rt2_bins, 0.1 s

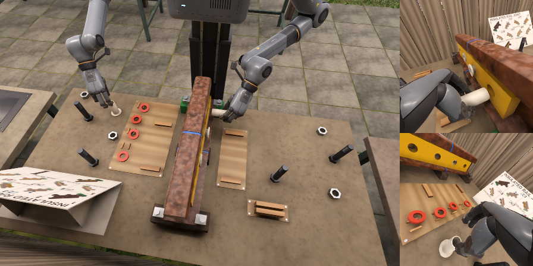R 324 -399 111, 1 4 -100, 90 44 2, 48, tips 17 14 124, 26 79 125, 6 79 125, -13 40 67. L 334 112 115, -1 -45 -89, -100 4 -1, 24, tips 16 -22 124, 25 -64 125, 6 -61 125, -14 -42 56. Base. Camera 840 87 795, -51 -8 -86, -15 99 0

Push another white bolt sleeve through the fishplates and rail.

0 127 126 127 126 129 127 127 128 128 128 128 128 128 128 128 128 128 128 128 128 128 128 128 128 128 231 128 128 128 128 128 128 128 128 128 128 128 128 128 128 128
